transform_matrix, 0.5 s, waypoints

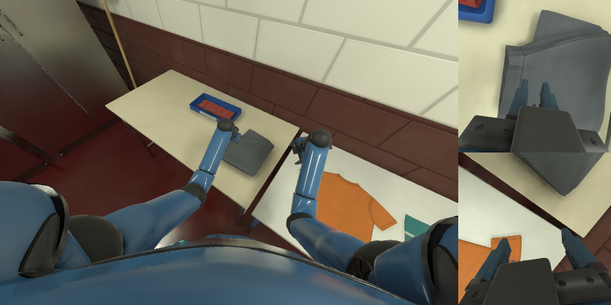R 561 -300 999, 35 0 -94, 91 25 34, 90. L 660 14 960, 41 -18 -89, -51 -86 -6, 23. Base. Camera 101 6 1647, 56 4 -83, 8 -100 0
right matrix: -0.233 0.909 0.347 0.561 0.969 0.248 -0.001 -0.300 -0.087 0.336 -0.938 0.999; gripper: 0.090
left matrix: 0.756 -0.511 0.410 0.660 -0.480 -0.858 -0.184 0.014 0.445 -0.058 -0.893 0.960; gripper: 0.023
base: 0.000 0.000 0.000

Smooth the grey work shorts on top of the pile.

right matrix: -0.043 0.938 0.344 0.530 0.993 0.077 -0.086 -0.314 -0.107 0.338 -0.935 1.012; gripper: 0.094
left matrix: 0.718 -0.526 0.455 0.700 -0.450 -0.850 -0.273 0.045 0.531 -0.008 -0.847 0.965; gripper: 0.020
